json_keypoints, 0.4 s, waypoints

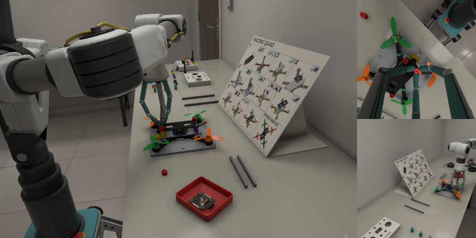R 467 -71 57, 0 0 -100, -23 97 0, 10, tips 0 -11 199, 8 8 199, -11 5 200. Base. Camera 468 -860 428, 7 90 -42, 99 -11 -8
{"arm": {"points": [466.8, -70.7, 177.4, 470.6, -85.1, 57.4, 463.9, -56.0, 57.4], "thumb": [0.0, -10.6, 199.4], "index": [8.1, 7.7, 199.4], "middle": [-11.4, 4.6, 200.3]}, "base": [0.0, 0.0, 0.000]}

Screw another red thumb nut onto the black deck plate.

{"arm": {"points": [466.9, -70.7, 177.8, 471.3, -88.0, 57.8, 463.1, -53.1, 57.8], "thumb": [0.0, -13.9, 199.7], "index": [11.3, 9.2, 199.6], "middle": [-14.0, 7.0, 200.5]}, "base": [0.0, 0.1, 0.000]}
